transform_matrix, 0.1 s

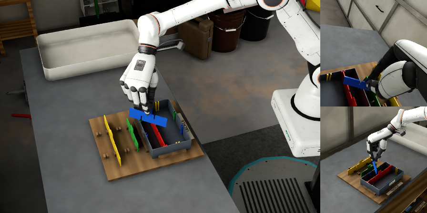R 684 13 166, -8 16 -98, 52 85 10, 0, tips 21 56 176, 24 73 178, 9 62 91, -14 58 81, -31 59 73. Base. Camera 745 1102 1175, -7 -73 -68, -100 9 0
matrix: -0.851 0.519 -0.075 0.684 0.504 0.849 0.160 0.013 0.147 0.099 -0.984 0.166; gripper: 0.000; thumb: 0.021 0.056 0.176; index: 0.024 0.073 0.178; middle: 0.009 0.062 0.091; ring: -0.014 0.058 0.081; little: -0.031 0.059 0.073
base: 0.000 0.000 0.000

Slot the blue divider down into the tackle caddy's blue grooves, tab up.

matrix: -0.967 0.225 -0.123 0.652 0.209 0.969 0.128 0.013 0.148 0.098 -0.984 0.164; gripper: 0.001; thumb: 0.025 0.086 0.163; index: 0.029 0.044 0.164; middle: 0.009 0.063 0.090; ring: -0.014 0.060 0.080; little: -0.030 0.059 0.073
